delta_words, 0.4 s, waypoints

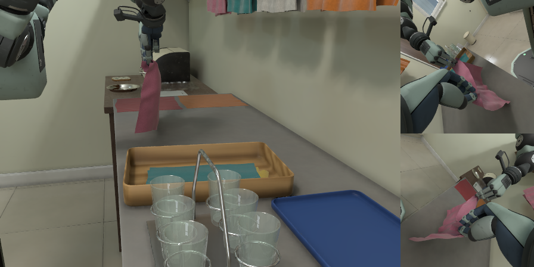R -142 117 1057, 0 100 0, -17 0 99, 0, tips 13 34 104, 20 45 105, 6 45 105, -8 36 47. L -171 121 1208, 0 100 1, -19 -1 98, 0, tips 15 -32 103, 19 -44 104, 5 -37 105, -9 -36 47. Base. Camera 342, 0 29 96, 100 0 0

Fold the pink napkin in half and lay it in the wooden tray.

R right 13 up 35 away 3 tipaway 0 open 1t501511495i499494497m499494497r500499501 L right 9 up 35 away 2 ccw 1t499492497i500503499m499505497r500500500 B500500500
